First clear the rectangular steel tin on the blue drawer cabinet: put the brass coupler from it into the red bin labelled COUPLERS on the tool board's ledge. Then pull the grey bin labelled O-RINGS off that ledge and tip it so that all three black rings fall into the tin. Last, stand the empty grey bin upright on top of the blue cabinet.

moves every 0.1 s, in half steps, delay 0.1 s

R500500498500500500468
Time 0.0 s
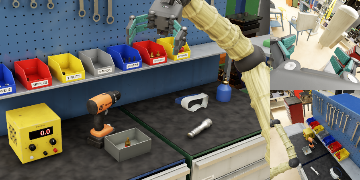C523 R512571480466539415406489532112e611616589

R490506497496502502500
R476514494490502501500
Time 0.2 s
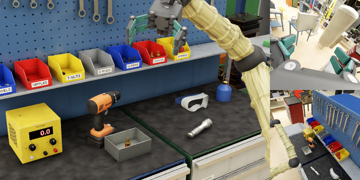C523 R512571480466539414406489532107e611616589

R457528490482504503500
R437542487472506504500
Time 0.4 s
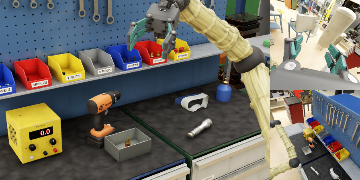C523 R510572479465536414406489533080e611617590

R427550486466510503500
R423554490465512505500e466556523
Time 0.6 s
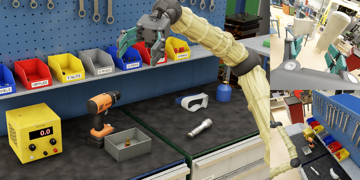C523 R502578477462524411408492537080e608621591

R422556492465514505500
R422560496465516505500
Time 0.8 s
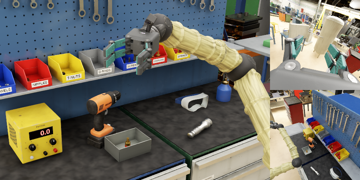C523 R493584476457512410409496542080e605626594

R426564500467520505500
R427566506469524506500
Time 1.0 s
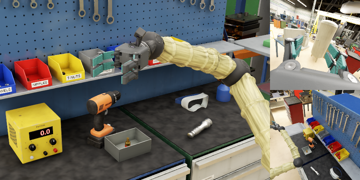C523 R485591476452500412412500548080e601632596

R431568514472526504500
R434570521476528502500
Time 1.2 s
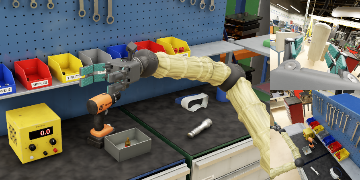C523 R479596476446492416416503554080e598638597

R441572529480532502500
R449574536482534501500
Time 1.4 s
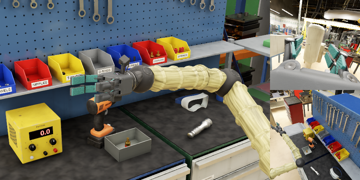C523 R470606480436483425423508564080e595644599

R456574543486534497500
R462572551490536495500e520492504
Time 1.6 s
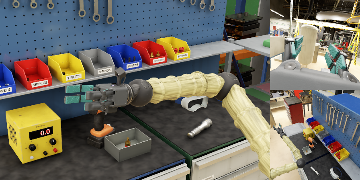C523 R465614484427479435432513572080e594648600

R471570558495538494500
R481568563499536490500
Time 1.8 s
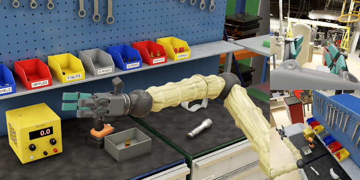C523 R461620489420478443440516578080e596649601

R486566569501536486500
R492564574501536484500
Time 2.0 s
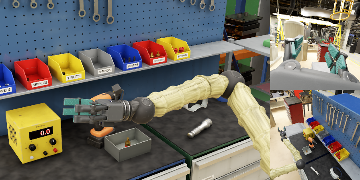C523 R459629497411481458454519587080e599646601

R500560574504534480500
R506556577504532478500
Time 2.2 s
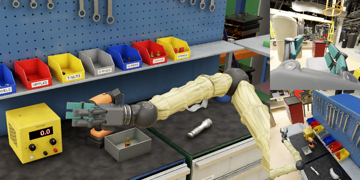C523 R458636506406487469467521592080e603644601

R512552579504532476500
R514552579504530474500
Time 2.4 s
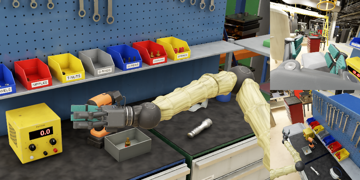C523 R459642514402495480480521596080e608641601

R518550580504528472500
R521546580504528472500
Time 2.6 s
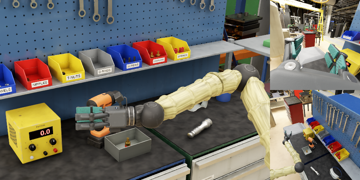C523 R461648523401504491492521597080e612639601

R525544582502526470500e543470491
R527542583502526470500e538490499
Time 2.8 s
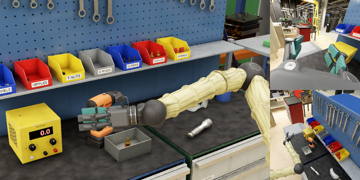C523 R463653532401514501503520598080e617637601

R529540581500524470500e529528512
R531540583499524468500e523544518
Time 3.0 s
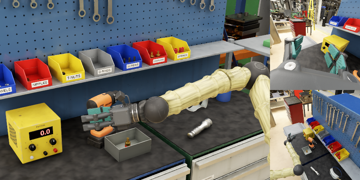C523 R466658541403524510514519597080e622637601

R533538585499524468500e519542516
R536536579497522468500e521532512
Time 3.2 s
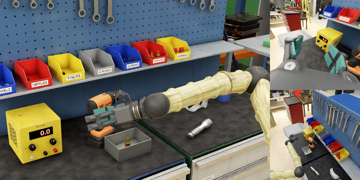C523 R469661548407533516522518596080e624642603

R538536577495520467500e519536512
R539532582495522467500e511532509
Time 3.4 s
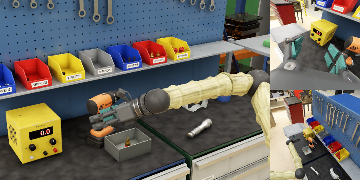C523 R474667559414546524534515593080e627646604

R539534584495522467500
R539530582493520469500
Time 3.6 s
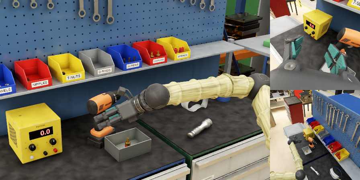C523 R478671568423556529543512590080e629651606

R544528578491520469500
R546526578491520467500e508518505
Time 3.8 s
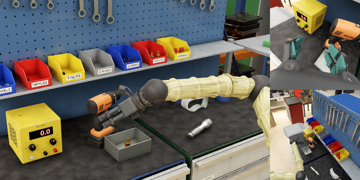C523 R483674577432566532550510586080e631653606

R544530580489520469500e501526506
R541534582489520469500e502518504
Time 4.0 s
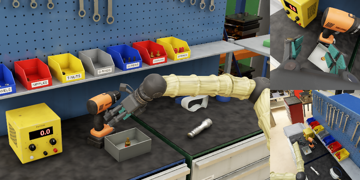C523 R488677586442574534557507582080e632655607

R538546571490518473500
R530562553494514477500
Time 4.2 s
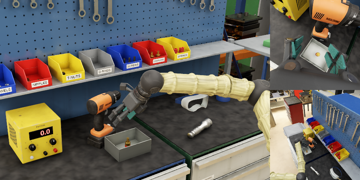C523 R492682595453582534563504578080e632658607

R519564534495508486500
R509552515499504494500
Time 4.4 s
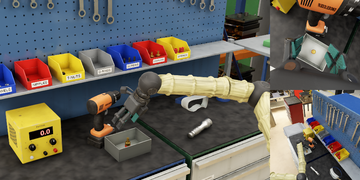C523 R495689600461586534566501575080e633660608

R504532504
R500510498
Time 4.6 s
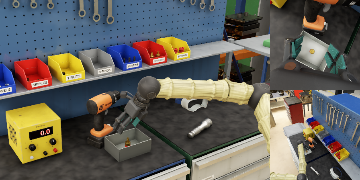C523 R496695601462586534567500574080e633662608

hold
hold
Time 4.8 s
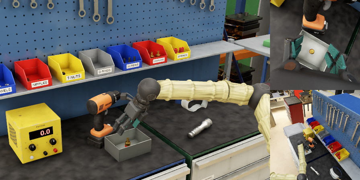C523 R496696601462586534567500574080e634662608

hold
hold
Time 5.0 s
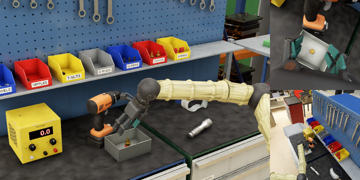C523 R496695601462586534567500574080e634662608

R500518498
R499536494
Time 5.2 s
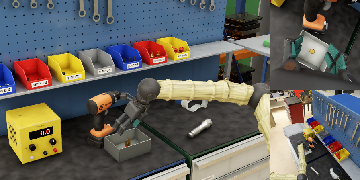C523 R496696601462586534567500574080e634662608

R499548494
R500550496
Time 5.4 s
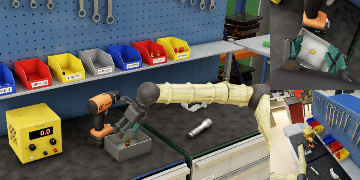C523 R496699601462586534567500574080e634663608

R502548496
R500538498
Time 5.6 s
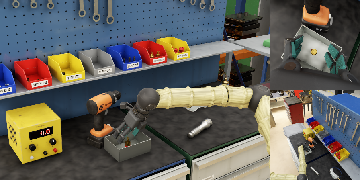C523 R496706600463586534567500574080e634665609

R500532498
R500528498
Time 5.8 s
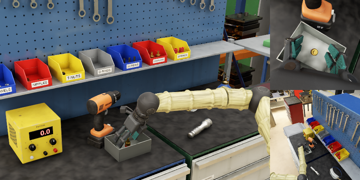C523 R496710600462586534567500574080e634666609

R500516498
hold
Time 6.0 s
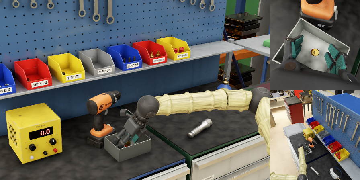C523 R496714600463586534567500574080e634667609

hold
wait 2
R500498498
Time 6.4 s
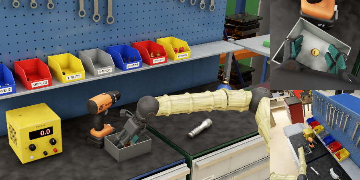C523 R496714600462586534567500574080e634667609

hold
R500498496
hold
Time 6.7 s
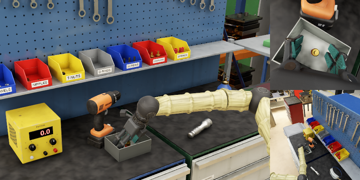C523 R496713600462586534567500574080e634667609

R500498498
hold
R500498498500502500460
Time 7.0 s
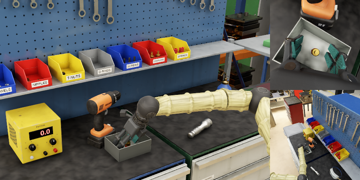C523 R496713600462586534567500574080e634667609

R500498498500500500460
R500498498500500500460
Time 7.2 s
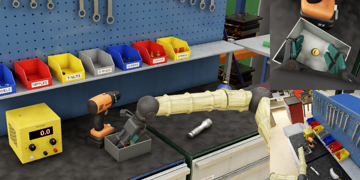C523 R496713600463586534568500574069e634667609

R500498500500500500460
R500498498500500500475
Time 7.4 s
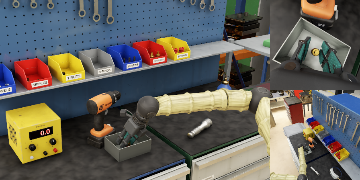C523 R496713600463586534567500574033e634667609

R500500498
hold
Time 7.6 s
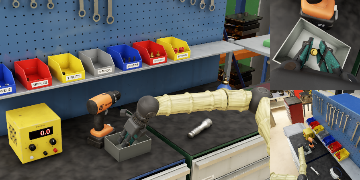C523 R496713600462586534567500574022e634667609

hold
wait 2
R500480498
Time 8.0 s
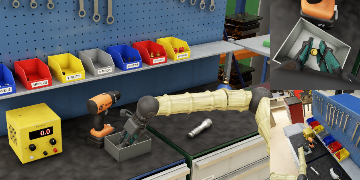C523 R496713600462586534567500574021e634667609

R500456498
R500428498
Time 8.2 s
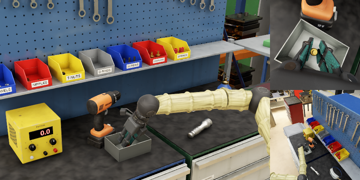C523 R496712600462586534567500574021e634667609

R502410500
R513402511500502498500
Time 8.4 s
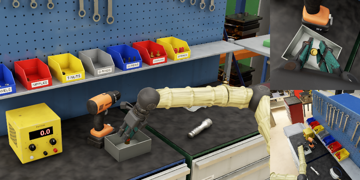C523 R496702600462586534567501574021e634665609

R524404526500504498500
R535410537502506500500
